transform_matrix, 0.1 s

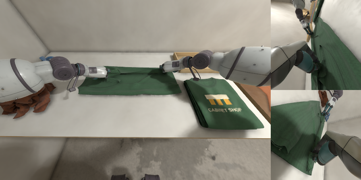R 778 -221 39, 65 3 -76, 1 100 5, 0, tips 21 40 153, 30 60 154, 6 61 154. L 706 207 49, 62 -3 -78, -11 98 -13, 0, tips 20 -45 154, 31 -62 155, 3 -60 155. Base. Head 0 52. Camera 235 0 494, 62 0 -79, 0 -100 0
right matrix: -0.763 0.012 0.647 0.778 0.038 0.999 0.027 -0.221 -0.646 0.046 -0.762 0.039; gripper: 0.000; thumb: 0.021 0.040 0.153; index: 0.030 0.060 0.154; middle: 0.006 0.061 0.154
left matrix: -0.777 -0.115 0.619 0.706 -0.172 0.985 -0.033 0.207 -0.606 -0.132 -0.785 0.049; gripper: 0.000; thumb: 0.020 -0.045 0.154; index: 0.031 -0.062 0.155; middle: 0.003 -0.060 0.155
base: 0.000 0.000 0.000
head: 0.000 0.907

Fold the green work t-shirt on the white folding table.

right matrix: -0.763 0.011 0.646 0.771 0.037 0.999 0.027 -0.222 -0.645 0.045 -0.763 0.034; thumb: 0.026 0.076 0.139; index: 0.028 0.037 0.143; middle: 0.007 0.051 0.148
left matrix: -0.777 -0.114 0.618 0.699 -0.172 0.985 -0.034 0.207 -0.605 -0.132 -0.785 0.045; thumb: 0.026 -0.082 0.138; index: 0.028 -0.037 0.142; middle: 0.007 -0.049 0.148
